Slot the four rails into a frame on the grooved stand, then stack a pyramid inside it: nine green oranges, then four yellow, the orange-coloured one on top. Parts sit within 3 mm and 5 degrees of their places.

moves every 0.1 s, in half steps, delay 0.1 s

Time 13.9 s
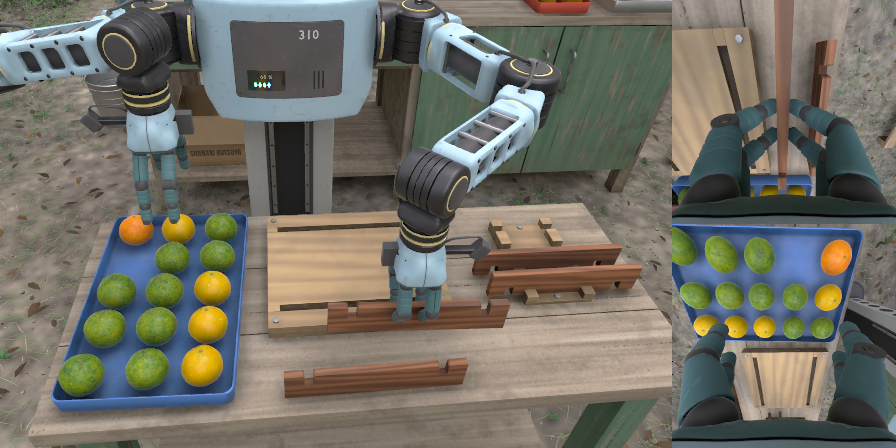C541 R440622414500600500489500599112t519434631i519566631m481566631r481434631e372588443 L529645381500600499507499400005t519510630i519488631m481488631r481510631e574593444

L421532579495496495500
L424542575495496497500e493512494
L440538560e491508494
L458528544498498500500
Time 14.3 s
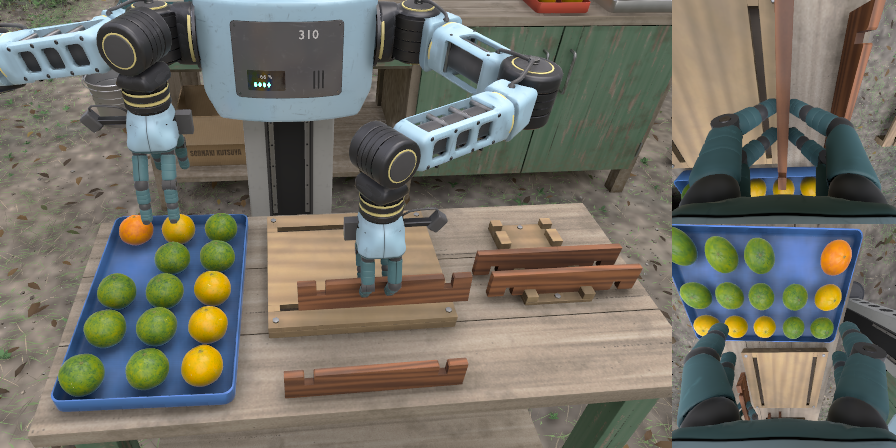C541 R440622414500600500489500599112t519434631i519566631m481566631r481434631e372588443 L517647393503600495509495401005t519510630i519488631m481488631r481510631e574594445

L476518527
L489512514
L497506505500500500500
hold
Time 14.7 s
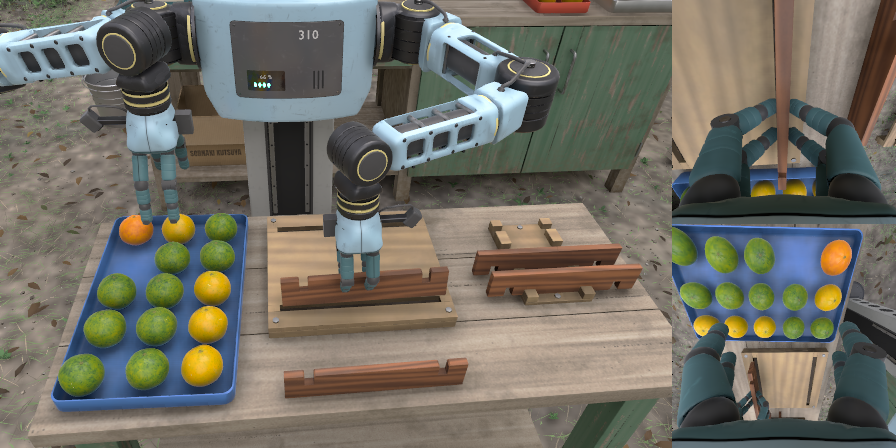C541 R440622414500600500489500599112t519434631i519566631m481566631r481434631e372588443 L512651398504600494510494401005t519510630i519488631m481488631r481510631e573595444

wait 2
L502500502
L502506502502498500500
L502510502
L502510502
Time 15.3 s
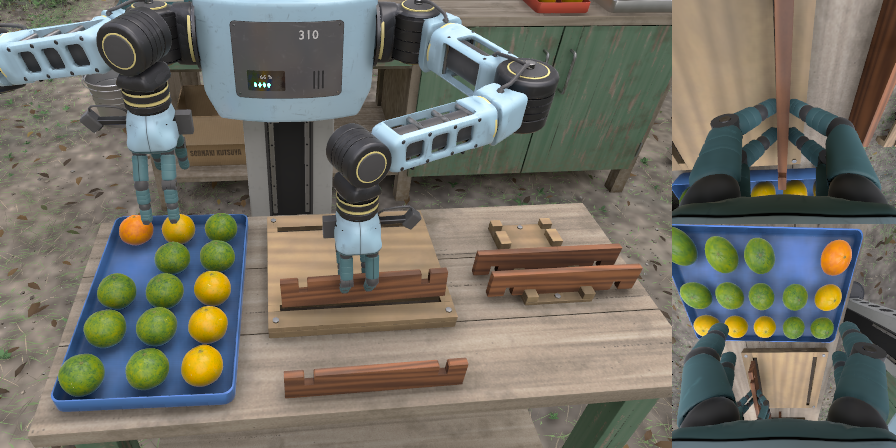C541 R440622414500600500489500599112t519434631i519566631m481566631r481434631e372588443 L512652398504600494510494401005t519510630i519488631m481488631r481510631e573595444

L501508504
L501506506
L499506506
L495506505
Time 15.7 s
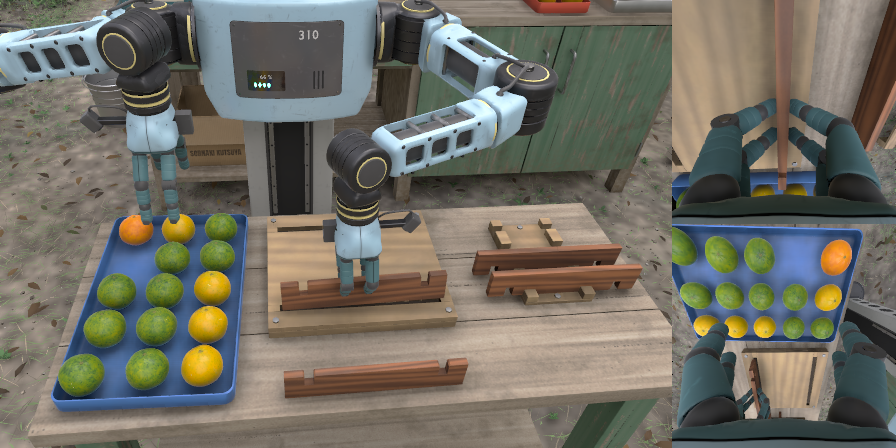C541 R440622414500600500489500599112t519434631i519566631m481566631r481434631e372588443 L512654398504600495511495401005t519510630i519488631m481488631r481510631e573596444

L495506503502500502500
L498508500505500503500
L500510498507500504500
L503512497509500504500
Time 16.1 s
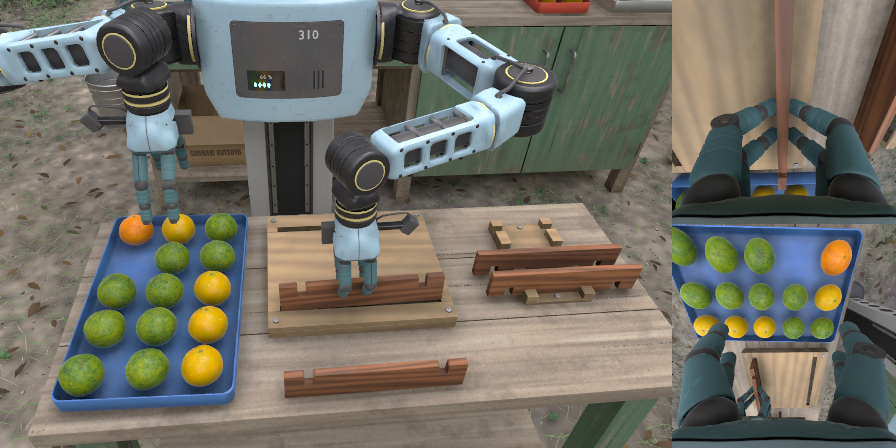C541 R440622414500600500489500599112t519434631i519566631m481566631r481434631e372588443 L511655398503600496511496401005t519510630i519488631m481488631r481510631e573596444

L505510495509500504500t500483491m500530482
L505506497
L504504499503500503500
hold
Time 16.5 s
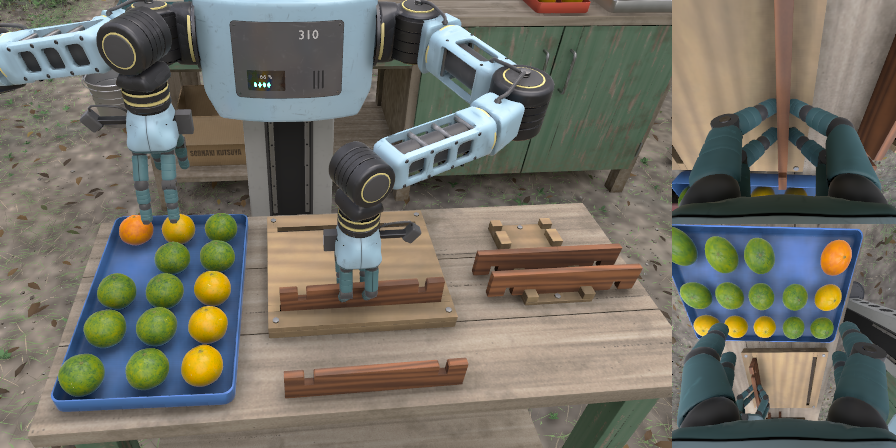C541 R440622415500600500489500599112t519434631i519566631m481566631r481434631e372588443 L512657398501600502511502401005t519510630i519488631m481488631r481510631e572598443

hold
hold
L502498500t500487494i500523488m500524488r500476487
L502494500t500495499i500508497m500508497r500491497
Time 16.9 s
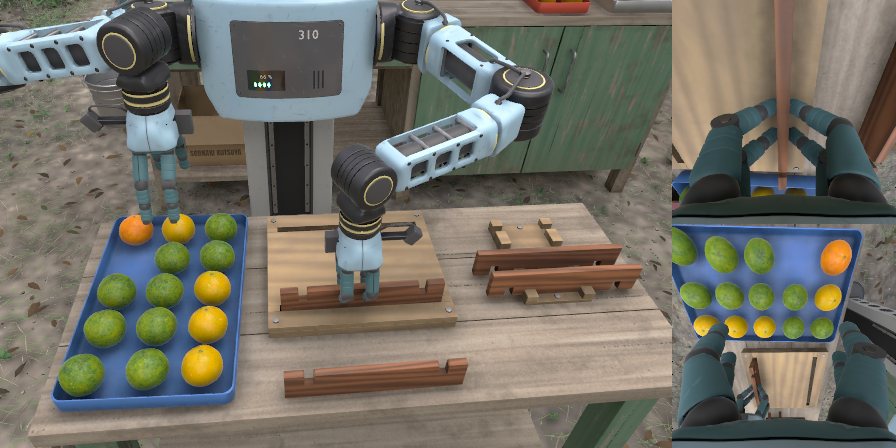C541 R440622415500600500489500599112t519434631i519566631m481566631r481434631e372588443 L512657398500600502511502401005t519510630i519488631m481488631r481510631e572598444

L502490500t500501500i500499500m500499500r500501500
L500484500t500503500i500497500m500497500r500503500
L501468496t500505500i500495500m500495500r500505500
L501454486t500513500i500488500m500488500r500515499
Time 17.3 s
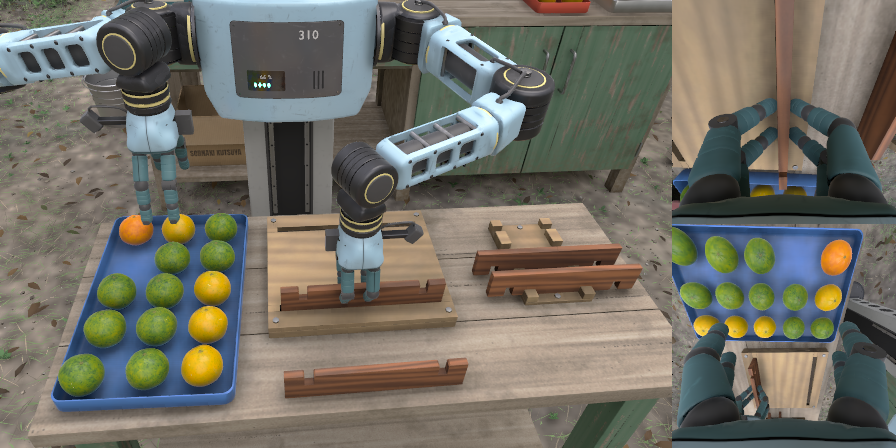C541 R440622414500600500489500599112t519434631i519566631m481566631r481434631e372588443 L512656397500600502511502401011t519513630i519485631m481485631r481513632e572597444

L506454456i500490500r500512499
L509466422498500500500m500493500
L514486392r500503500
L515504378
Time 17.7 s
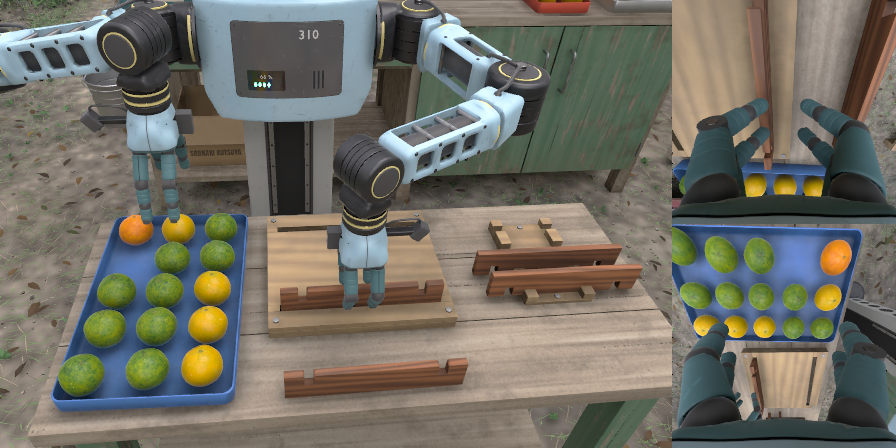C541 R440622415500600500489500599112t519434631i519566631m481566631r481434631e372588443 L513649389500600502511502401033t519525631i519475631m481475631r481525631e569595442

L515514376496500499500
L513518386
L512516410494500499500
L510512437
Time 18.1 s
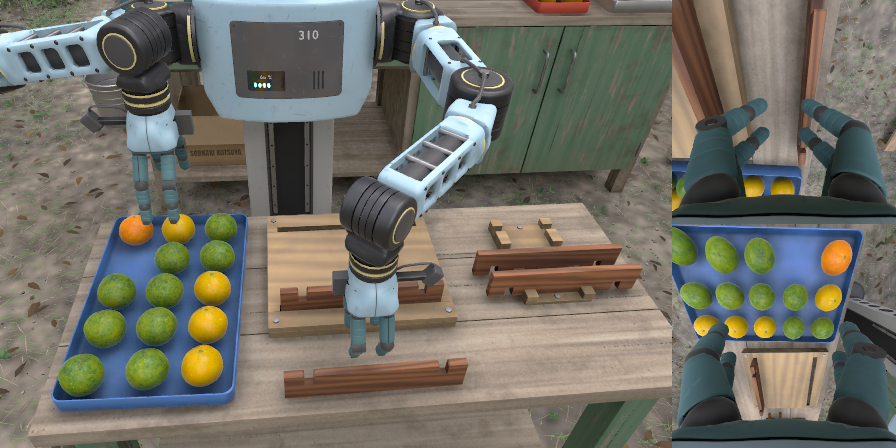C541 R440622414500600500489500599112t519434631i519566631m481566631r481434631e372588443 L515651370500600502511502401034t519525631i519475631m481475631r481525631e555595436

L506510464
L503508484
hold
hold
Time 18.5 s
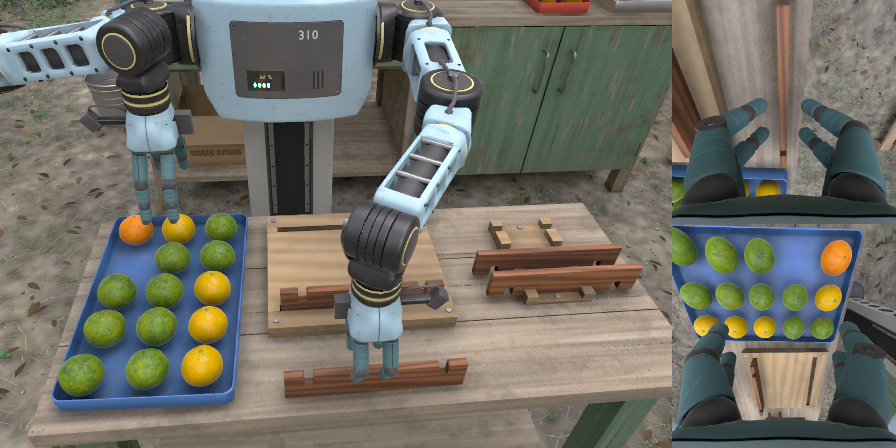C541 R440622414500600500489500599112t519434631i519566631m481566631r481434631e372588443 L515653363500600501511501401034t519525631i519475631m481475631r481525631e544596435

hold
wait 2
L503500505
hold
hold
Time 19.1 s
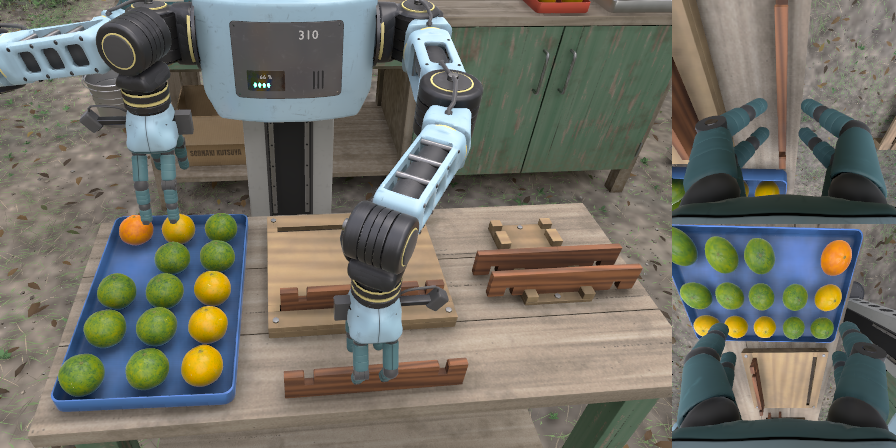C541 R440622414500600500489500599112t519434631i519566631m481566631r481434631e372588443 L515653363500600500511500401034t519525631i519475631m481475631r481525631e543596435

L503500505
hold
hold
hold
L501514506500500502500t500496501i500505500m500505500r500495500
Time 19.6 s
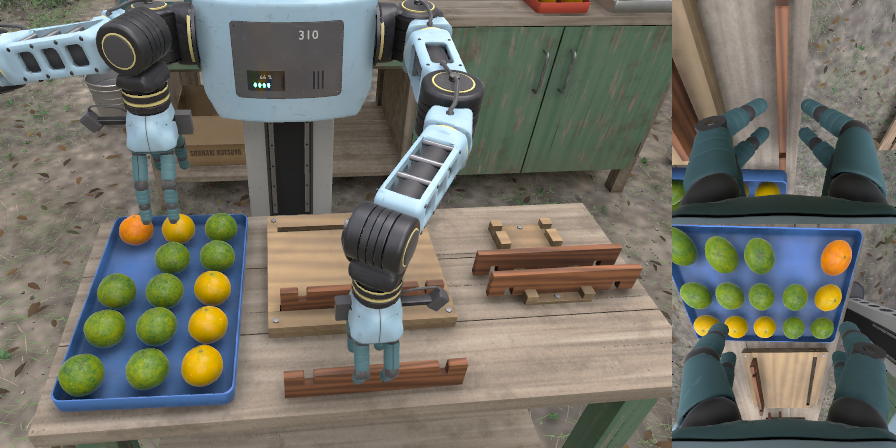C541 R440622414500600500489500599112t519434631i519566631m481566631r481434631e372588443 L516653363500600500511500401034t519525631i519475631m481475631r481525631e544596435

L502530509
L502544509500498502500t500496500i500505500m500505500r500495500
L503548507t500494500i500505500m500505500r500495500
L501540506t500494500i500505500m500505500r500495500
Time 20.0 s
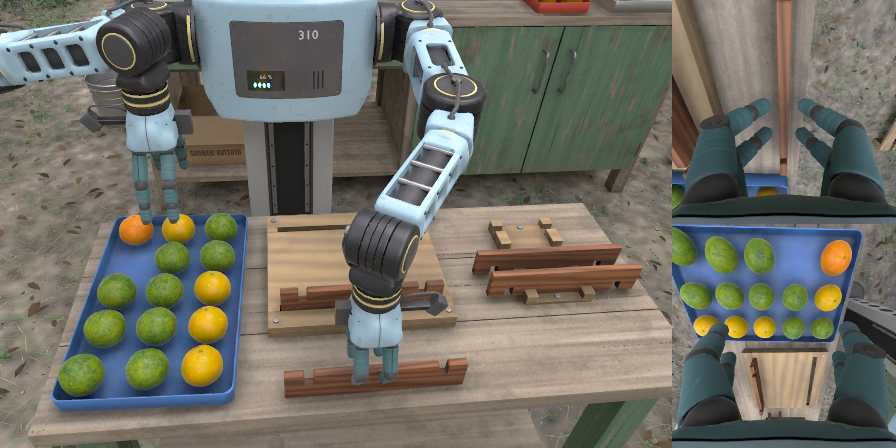C541 R440622414500600500489500599112t519434631i519566631m481566631r481434631e372588443 L516657364500600500511500401026t519522631i519479631m481479631r481521631e545598435

L501528504t500495500i500505500m500505500r500495500
L501514504t500495500i500505500m500505500r500495500
Lt500495500i500505500m500505500r500495500
Lt500495500i500505500m500505500r500495500
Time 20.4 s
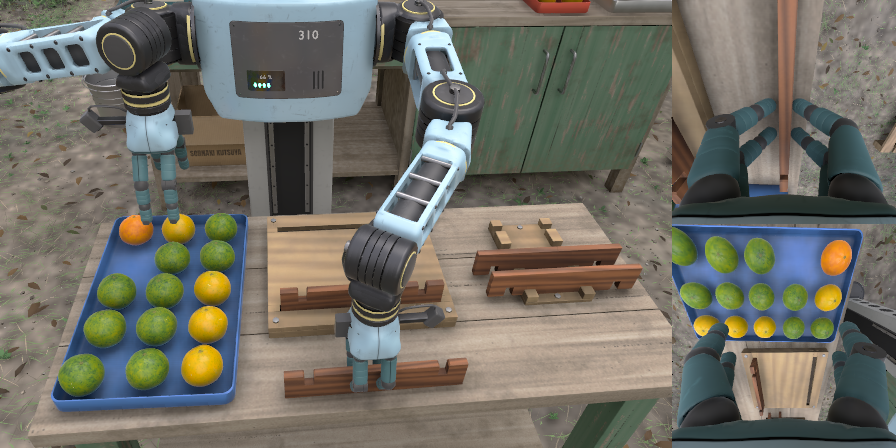C541 R440622414500600500489500599112t519434631i519566631m481566631r481434631e372588443 L516663364499600500512500401014t519515631i519485631m481485631r481515631e545601435

Li500505500m500505500r500495500
Lt500496498i500505498m500505498r500495498
Lt500488494i500517492m500517492r500483492
Lt500481490i500527484m500527484r500473484
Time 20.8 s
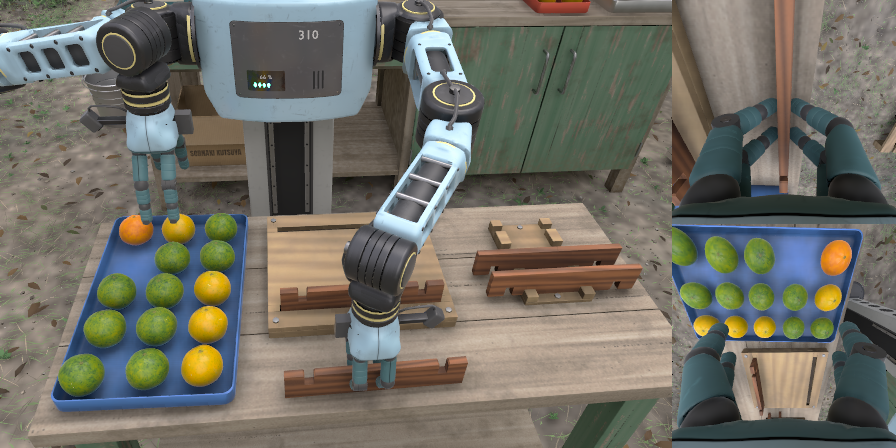C541 R440622414500600500489500599112t519434631i519566631m481566631r481434631e372588443 L516663364499600500512500401008t519512631i519488631m481488631r481512631e545601435

Lt500480489i500530481m500530481r500471482
hold
Li500529482m500529482
Lt500481490
hold
L501488504
L501468504
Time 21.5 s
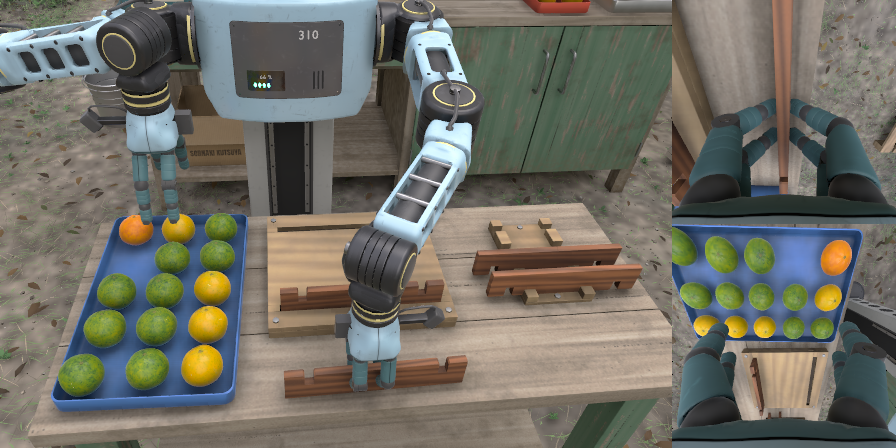C541 R440622414500600500489500599112t519434631i519566631m481566631r481434631e372588443 L516663364499600500512500401005t519510630i519489631m481489631r481511630e545601435

L501434504
L501402506
L499380522
L495378550
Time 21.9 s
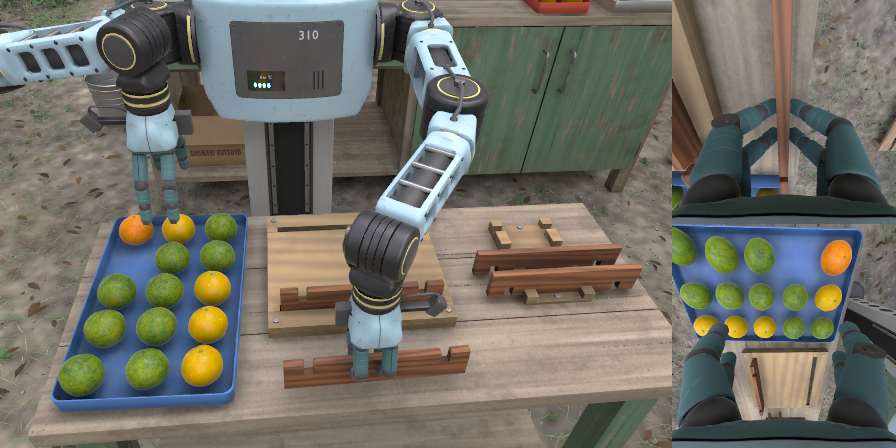C541 R440622414500600500489500599112t519434631i519566631m481566631r481434631e372588443 L516655364500600500512500401005t519510630i519489631m481489631r481511630e547597435

L492402584502500500500
L491442617504500499500
L490480639506502499500
L488506649506502499500
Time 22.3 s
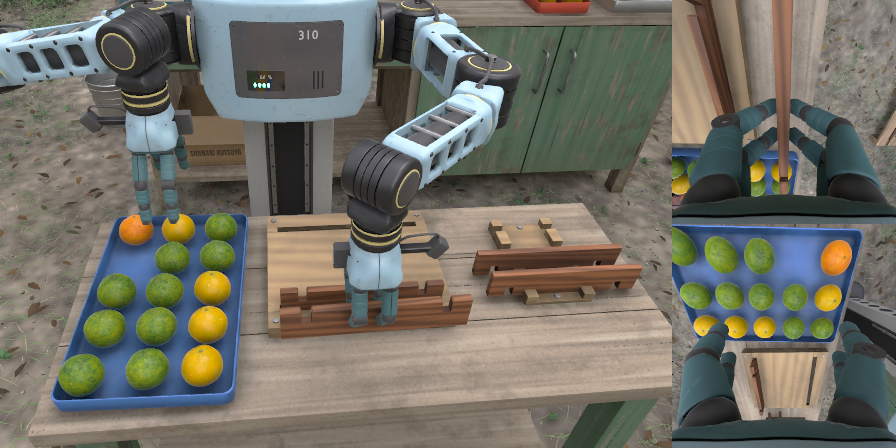C541 R440622414500600500489500599112t519434631i519566631m481566631r481434631e372588443 L514639374500600500512500401005t519510630i519489631m481489631r481511630e558590438

L487520653
L484526654508500500500
L484528654508500500500
L484530654508500500500
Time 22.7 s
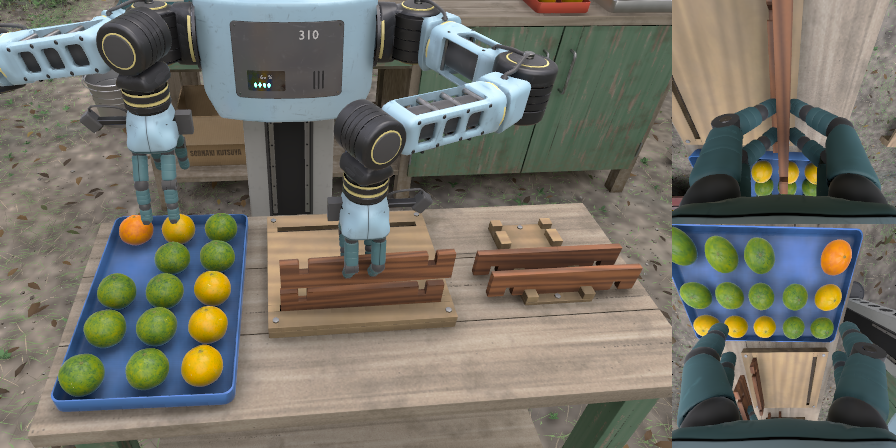C541 R440622414500600500489500599112t519434631i519566631m481566631r481434631e372588443 L512640398500600501511501401005t519510630i519489631m481489631r481511630e573591444

L485528652508500500500e537512527
L485528652508502500500e530508523
L483528650509502498500
L484528646
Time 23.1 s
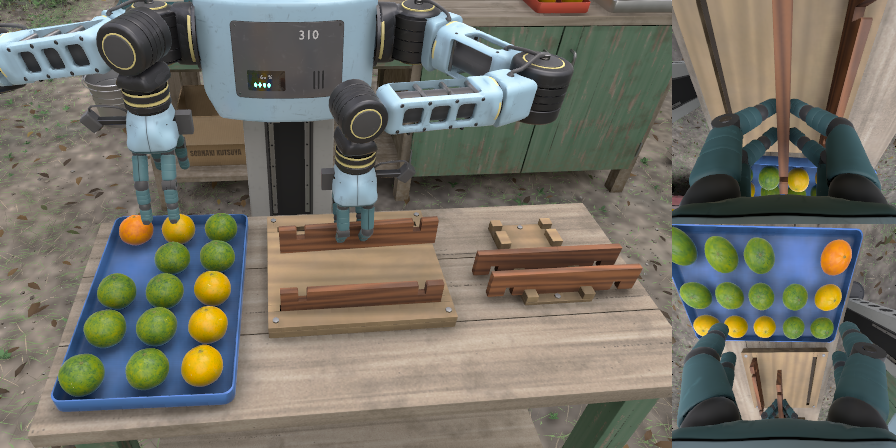C541 R440622415500600500489500599112t519434631i519566631m481566631r481434631e372588443 L509645422501600504511504401005t519510630i519489631m481489631r481511630e580593448

L487528624506500499500
L490534592
L496532556506500501500
L498526528
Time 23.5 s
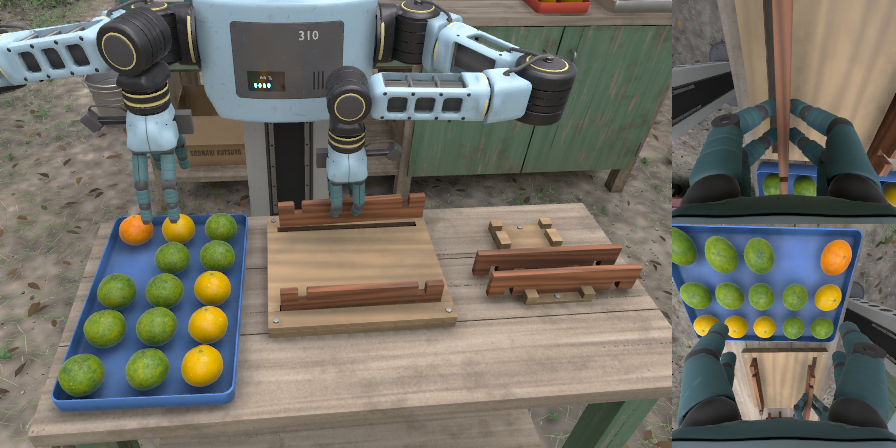C541 R440622415500600500489500599112t519434631i519566631m481566631r481434631e372588443 L507650442502600506511506401005t519510630i519489631m481489631r481511630e582595450

L499516512
hold
L499502504
hold
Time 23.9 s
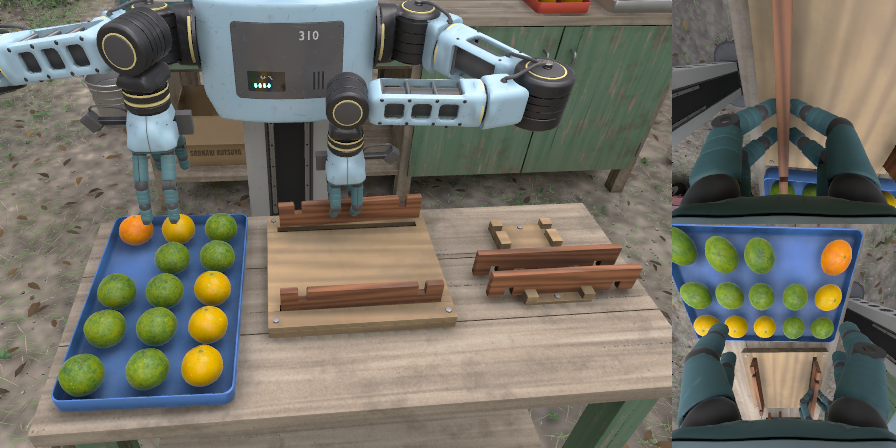C541 R440622414500600500489500599112t519434631i519566631m481566631r481434631e372588443 L507653445501600508511508401005t519510630i519489631m481489631r481511630e582597450

hold
hold
Lt500482491
hold
hold
L500500500
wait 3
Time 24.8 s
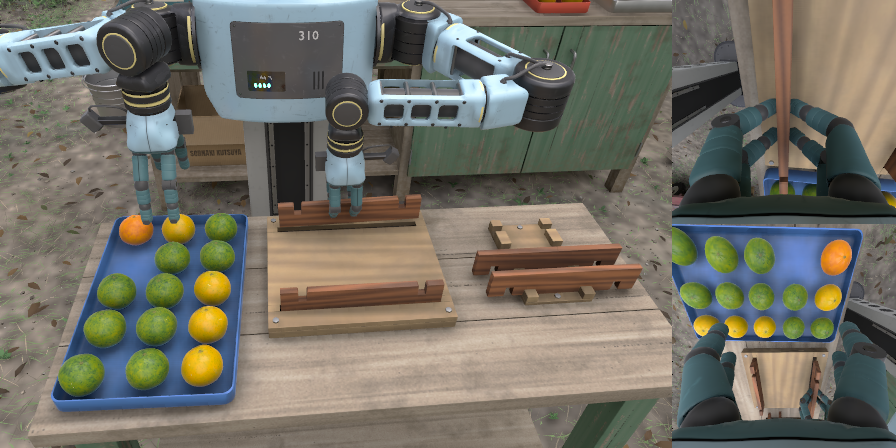C541 R440622414500600500489500599112t519434631i519566631m481566631r481434631e372588443 L507653445501600508511508401005t519510630i519489631m481489631r481511630e582597450

hold
L500502502
L498508502502502498500
L498510500
L500512500
L500508498
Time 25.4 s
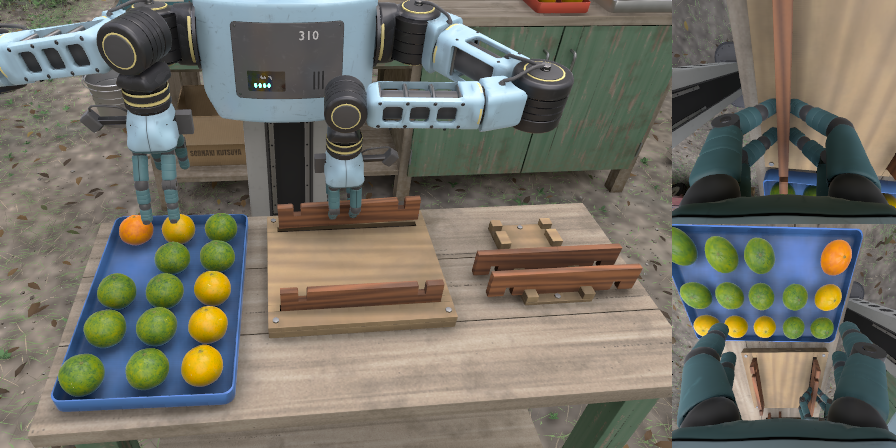C541 R440622415500600500489500599112t519434631i519566631m481566631r481434631e372588443 L507654445502600509510509401005t519510630i519489631m481489631r481511630e581598450

L500506498i500530481
L498504498
L496506499
L496506501496500501500
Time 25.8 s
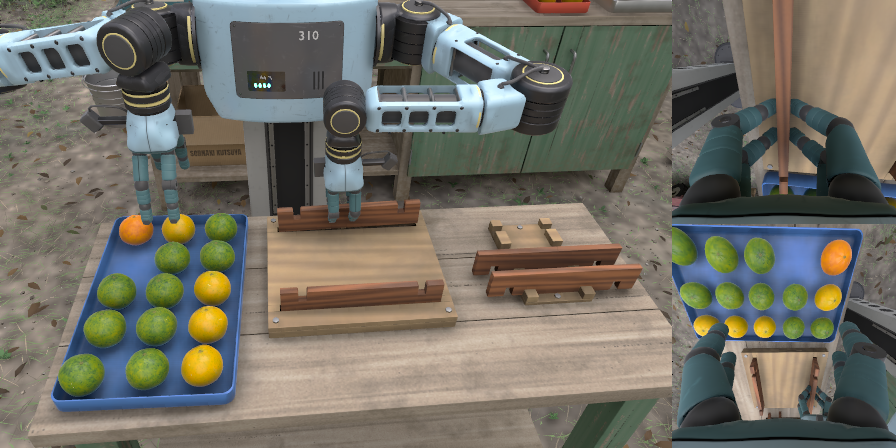C541 R440622414500600500489500599112t519434631i519566631m481566631r481434631e372588443 L507656444502600509510509401005t519510630i519489631m481489631r481511630e581599450

L497508505494500501500
L500510508489500502500
L502514509489500502500
L505514507489500502500
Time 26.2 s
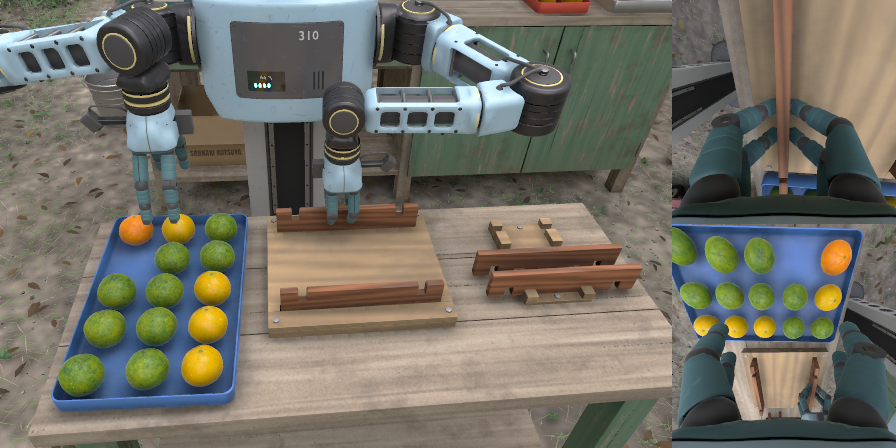C541 R440622414500600500489500599112t519434631i519566631m481566631r481434631e372588443 L506657445501600506510506401005t519510630i519489631m481489631r481511630e581599450

L500498500502500498500
hold
Lt500481490i500529483
hold
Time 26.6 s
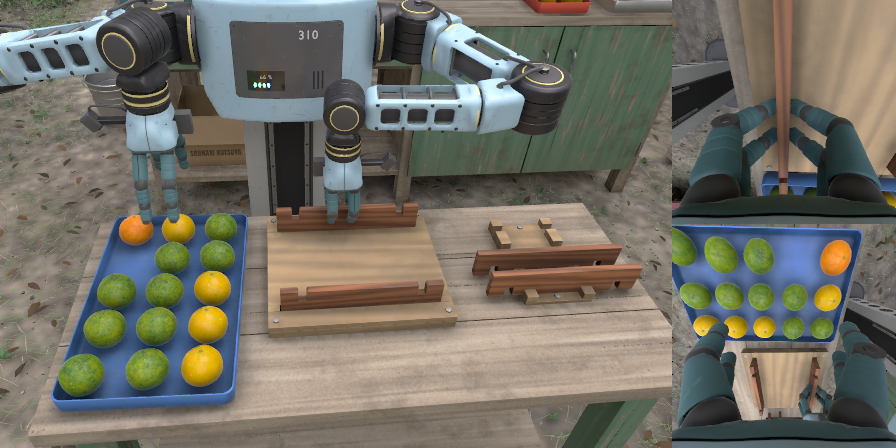C541 R440622415500600500489500599112t519434631i519566631m481566631r481434631e372588443 L506657445501600505510504401005t519510630i519489630m481489630r481511630e581599450

hold
hold
hold
L500496502
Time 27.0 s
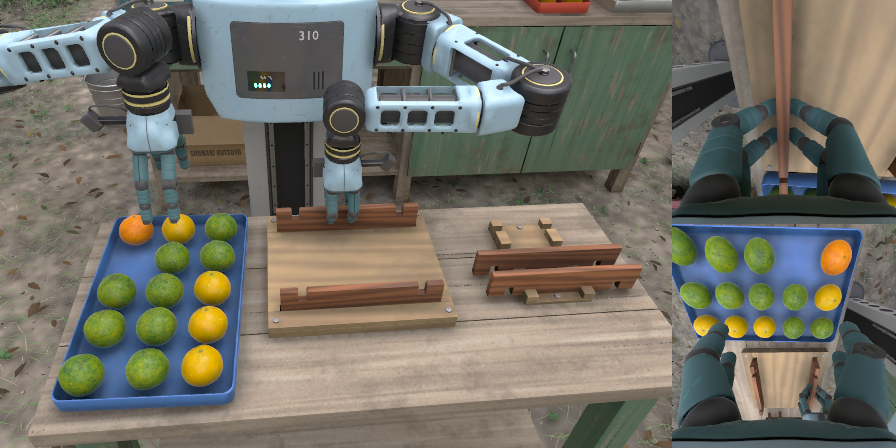C541 R440622415500600500489500599112t519434631i519566631m481566631r481434631e372588443 L506657445501600506510506401005t519510630i519489631m481489630r481511630e581599450

L500492502
L500490502
L502490502502500498500
L503492505505500497500
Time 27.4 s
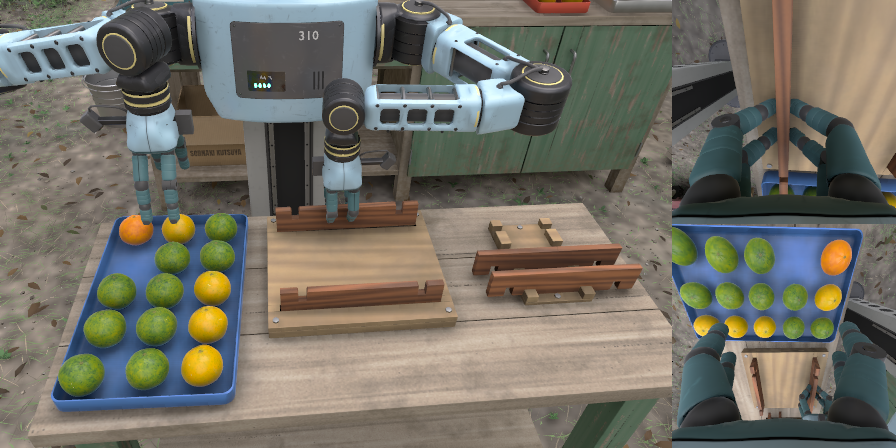C541 R440622414500600500489500599112t519434631i519566631m481566631r481434631e372588443 L506656445501600506510506401005t519510630i519489631m481489630r481511630e581599450

L503496505507500495500
L503502505507500495500
L502506502
L502506500
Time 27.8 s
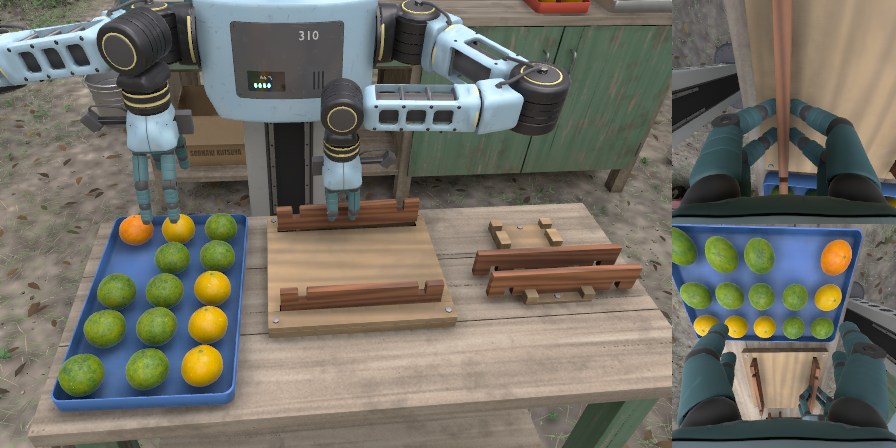C541 R440622414500600500489500599112t519434631i519566631m481566631r481434631e372588443 L506655445503600509510509401005t519510630i519489631m481489630r481511630e580598449

L500504498
L497504497
L494506499498500500500
L495508503494500501500
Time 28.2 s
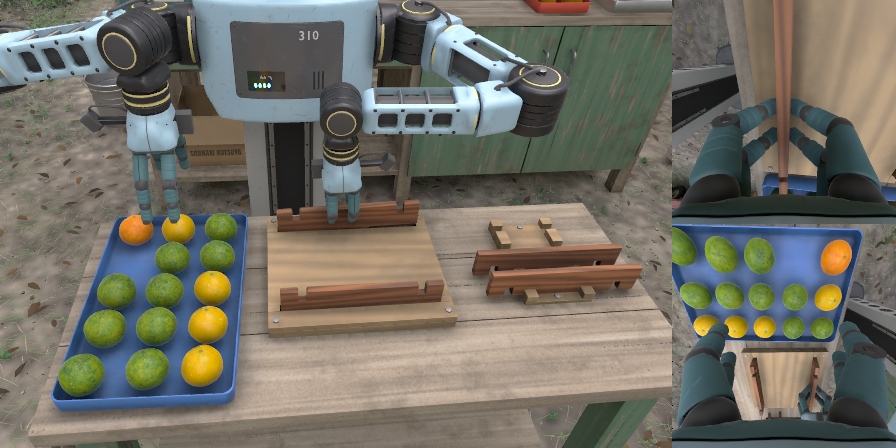C541 R440622415500600500489500599112t519434631i519566631m481566631r481434631e372588443 L506656445504599510510510401005t519510630i519489631m481489630r481511630e580599449

L499510506491500502500
L503512507489500504500
L503512507489500504500
L503510505491500502500
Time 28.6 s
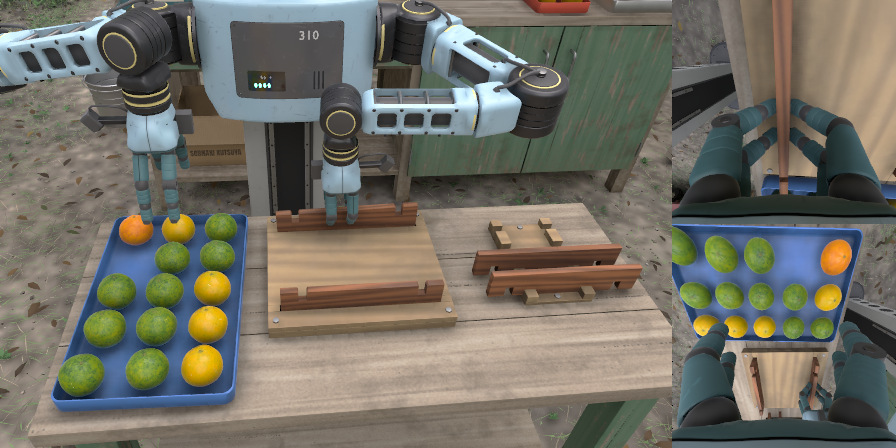C541 R440622415500600500489500599112t519434631i519566631m481566631r481434631e372588443 L506658445502600506510505401005t519510630i519489631m481489630r481511630e580599449

hold
L502502502
hold
hold
L500498502t500489495i500517492m500517492r500483492
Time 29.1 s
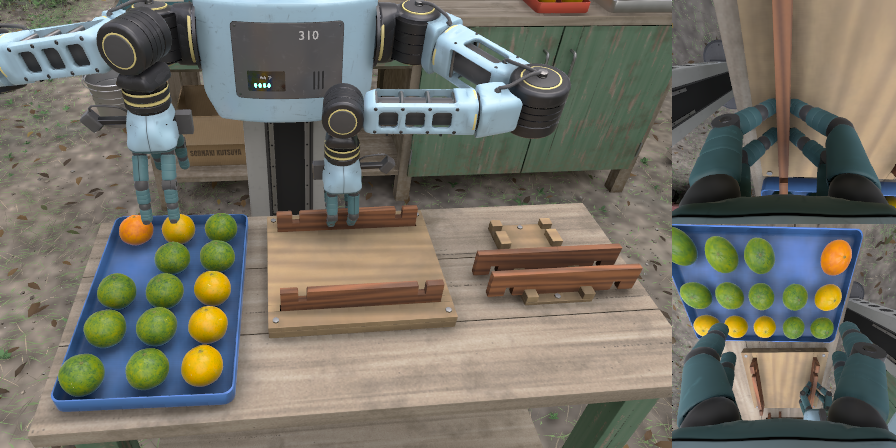C541 R440622415500600500489500599112t519434631i519566631m481566631r481434631e372588443 L506659445501600503510503401005t519510630i519489631m481489630r481511630e581600450

L500496502t500499499i500502499m500502499r500498499
L500492502t500502500i500498500m500498500r500502500
L502484500t500504500i500496500m500496500r500504500
L506466499t500509500i500491500m500491500r500509500
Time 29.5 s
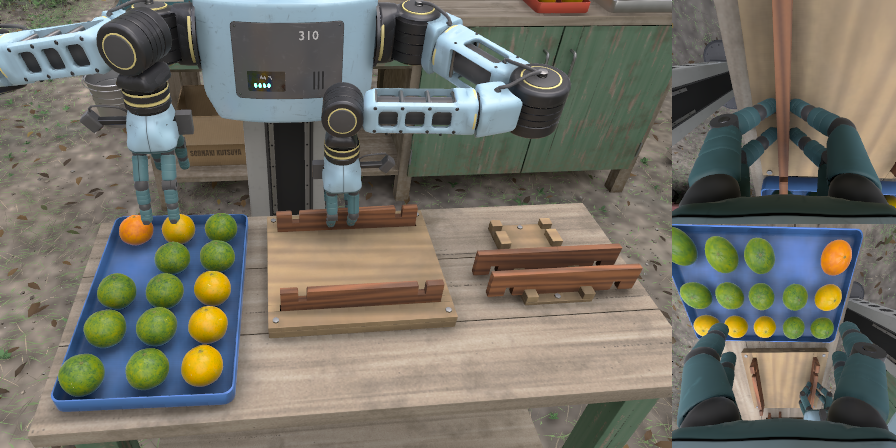C541 R440622414500600500489500599112t519434631i519566631m481566631r481434631e372588443 L506658445502600503510503401011t519513630i519486631m481486631r481514631e581600450

L519448496t500511500i500490500m500490500r500511500
L554446487t500507500i500493500m500493500r500507500
L593456480498500500500
L624474474
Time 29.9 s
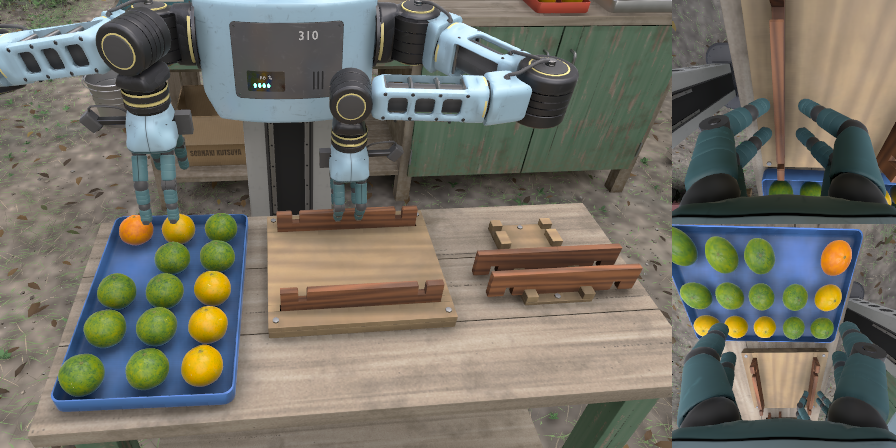C541 R440622414500600500489500599112t519434631i519566631m481566631r481434631e372588443 L513650443501600502510502401029t519523630i519477631m481477631r481522631e587596455

L641488472t500500501
L648498471500498500500
L648504469
L650504470498498500500
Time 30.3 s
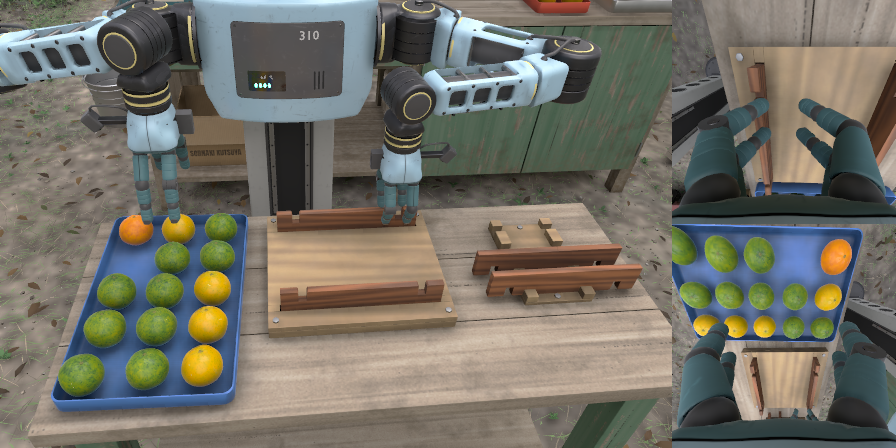C541 R440622415500600500489500599112t519434631i519566631m481566631r481434631e372588443 L532649439500600502510502401029t519523631i519477631m481477631r481522631e599595470

L651504468r500501501
L651504468
L650504470
L650504470498500498500
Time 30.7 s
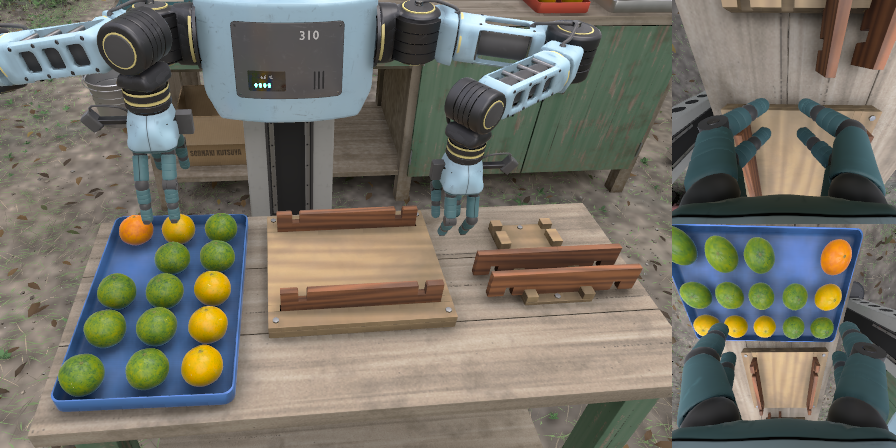C541 R440622415500600500489500599112t519434631i519566631m481566631r481434631e372588443 L559650433500600501511501401029t519523631i519477631m481477631r481523631e606595492

L651504468
L646504469
L638504471498500500500
L614504476
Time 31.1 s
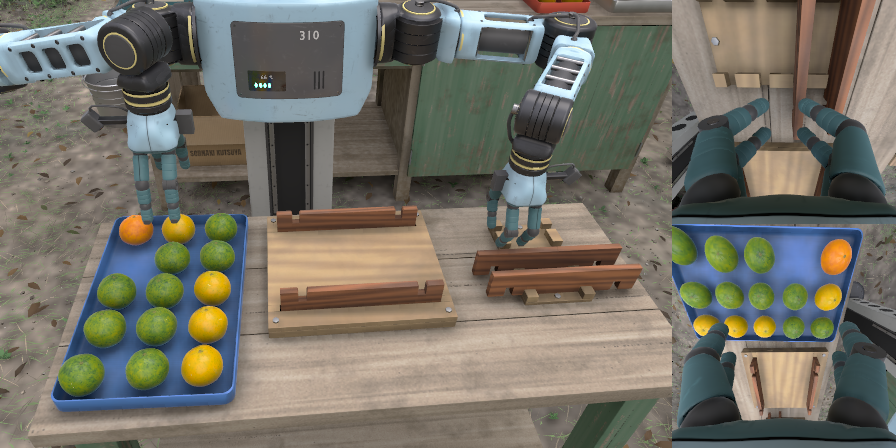C541 R440622415500600500489500599112t519434631i519566631m481566631r481434631e372588443 L580650428500600501511501401029t519523631i519477631m481477631r481523631e607595499

L586504482
L553504491
L526506495
hold
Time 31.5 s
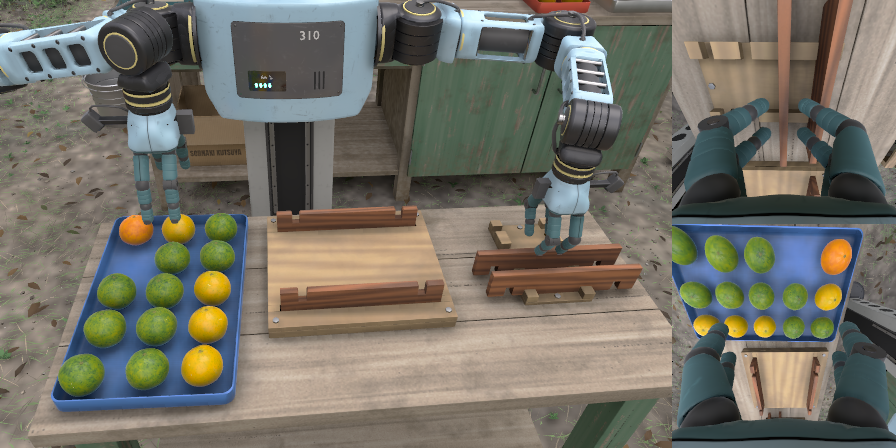C541 R440622414500600500489500599112t519434631i519566631m481566631r481434631e372588443 L594651425499600501511501401029t519523631i519477631m481477631r481523631e607595500

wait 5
L498498502
hold
hold
L497510503498498500500t500494500i500505500m500505500r500494500
